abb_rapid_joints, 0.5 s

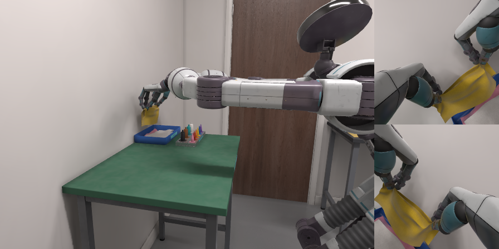R joints 118 53 -80 77 63 -38 22, 1009 -385 214, 42 2 -91, 89 18 42, 0, tips 21 46 154, 30 61 154, 6 61 155. L joints 122 3 -86 63 -145 61 -118, 1005 -207 214, 42 0 -91, -90 17 -41, 0, tips 22 -50 154, 32 -66 156, 6 -63 154. Torso joints 372. Base. Camera 428 1098 413, 24 -95 -21, -97 -25 0
T_ROB_R: MoveAbsJ [118.1,53.0,-79.8,77.0,63.5,-38.1,21.9], vmax, fine, tool0;
T_ROB_R: g_MoveTo 0.0;
T_ROB_R: Set_thumb [21.0,46.0,154.2];
T_ROB_R: Set_index [29.8,61.0,154.4];
T_ROB_R: Set_middle [6.0,60.6,154.8];
T_ROB_L: MoveAbsJ [122.1,2.8,-85.7,63.1,-145.5,60.8,-117.9], vmax, fine, tool0;
T_ROB_L: g_MoveTo 0.0;
T_ROB_L: Set_thumb [22.0,-49.9,154.1];
T_ROB_L: Set_index [32.2,-66.0,155.7];
T_ROB_L: Set_middle [5.7,-62.7,153.7];
Set_torso [371.5];
Set_base [0.0,0.0,0.0];

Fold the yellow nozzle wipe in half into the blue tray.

T_ROB_R: MoveAbsJ [116.5,52.6,-79.7,73.0,64.1,-32.8,19.1], vmax, fine, tool0;
T_ROB_R: Set_thumb [24.4,74.1,143.6];
T_ROB_R: Set_index [29.0,44.3,147.4];
T_ROB_R: Set_middle [6.8,53.4,151.1];
T_ROB_L: MoveAbsJ [121.2,-1.2,-86.9,57.1,-148.9,57.2,-116.5], vmax, fine, tool0;
T_ROB_L: g_MoveTo 0.4;
T_ROB_L: Set_thumb [24.0,-77.5,143.2];
T_ROB_L: Set_index [29.0,-46.3,147.3];
T_ROB_L: Set_middle [6.3,-56.4,150.4];
Set_base [0.1,0.0,0.0];
